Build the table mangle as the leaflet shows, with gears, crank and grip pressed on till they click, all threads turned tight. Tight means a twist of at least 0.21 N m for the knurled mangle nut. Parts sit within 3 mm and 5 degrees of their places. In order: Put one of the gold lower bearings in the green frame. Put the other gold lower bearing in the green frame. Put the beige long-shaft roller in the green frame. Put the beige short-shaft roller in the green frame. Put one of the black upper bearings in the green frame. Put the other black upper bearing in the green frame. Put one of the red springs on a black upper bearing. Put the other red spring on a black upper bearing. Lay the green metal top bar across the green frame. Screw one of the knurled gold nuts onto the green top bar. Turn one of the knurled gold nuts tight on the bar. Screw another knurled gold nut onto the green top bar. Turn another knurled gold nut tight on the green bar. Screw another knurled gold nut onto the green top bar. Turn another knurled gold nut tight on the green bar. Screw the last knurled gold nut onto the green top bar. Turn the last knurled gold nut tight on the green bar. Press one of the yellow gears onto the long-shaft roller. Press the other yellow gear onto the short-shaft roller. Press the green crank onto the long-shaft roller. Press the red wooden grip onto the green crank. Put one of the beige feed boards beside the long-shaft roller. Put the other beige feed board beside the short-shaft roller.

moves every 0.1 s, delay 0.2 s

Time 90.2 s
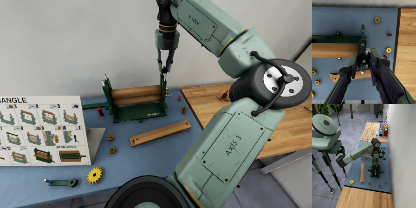C542 R511558375498599513599500517024e558535298

hold
hold
R500502500
R500505499500501500500
R501510499
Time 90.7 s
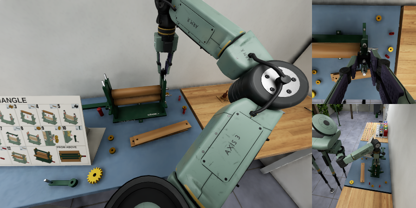C542 R511559375498599513599500517024e558535298

R501514500
R501519500
R500524500
R499526500
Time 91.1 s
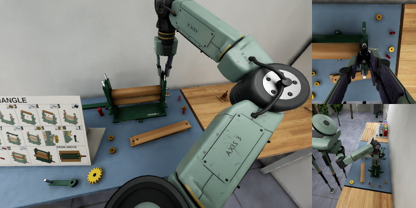C542 R511564375498599513599500516024e560538298

R500526500
R500518500
R500509500
R500503500
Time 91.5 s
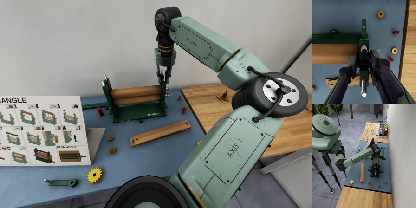C542 R511575375498599513599500516024e563542298

hold
hold
hold
R500500500500500500515
